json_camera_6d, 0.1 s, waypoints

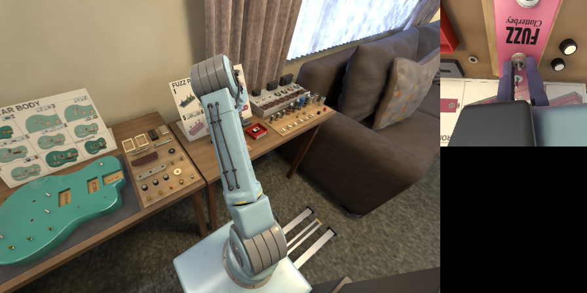R 65 -82 868, -1 68 73, -66 55 -52, 15. Camera 1447, 0 -68 -73
{"arm": {"position": [0.065, -0.082, 0.868], "rotation": [0.755, 0.485, -0.441, -0.655, 0.549, -0.519], "gripper": 0.015}}

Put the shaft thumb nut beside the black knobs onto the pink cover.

{"arm": {"position": [0.068, -0.080, 0.868], "rotation": [0.674, 0.537, -0.507, -0.739, 0.484, -0.469], "gripper": 0.025}}
